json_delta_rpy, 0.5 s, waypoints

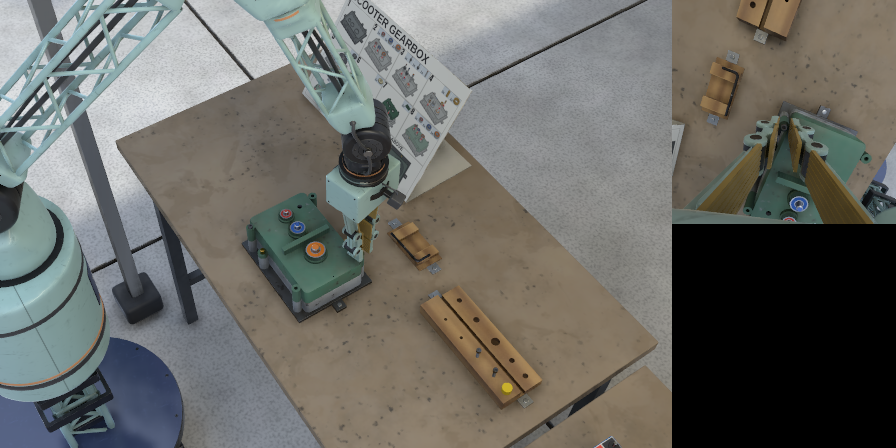R 616 -311 111, 0 1 -100, -97 -25 0, 17. Camera 6 -1146 1547, 33 50 -80, 84 -55 0

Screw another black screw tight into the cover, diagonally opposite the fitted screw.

{"arm": {"position": {"x": -0.3, "y": -0.1, "z": 0.0}, "rotation": {"roll": 0.0, "pitch": 0.0, "yaw": -0.2}, "grip": 0.00}}
